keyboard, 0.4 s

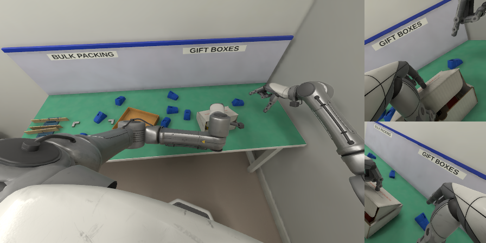R 387 542 521, -28 95 14, -47 -26 84, 67, tips 9 -6 134, 16 108 136, 7 47 80, -11 43 71. L 191 607 467, 18 95 25, -1 26 -97, 34, tips 13 -16 134, 17 -85 135, 7 -47 74, -11 -44 66. Base. Head 20 54. Camera 700, 0 81 59, 100 0 0

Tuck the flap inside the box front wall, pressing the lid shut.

L> d1 f11 s11 k4 thumb 1 3 0 index 0 -4 0 ring 0 0 1
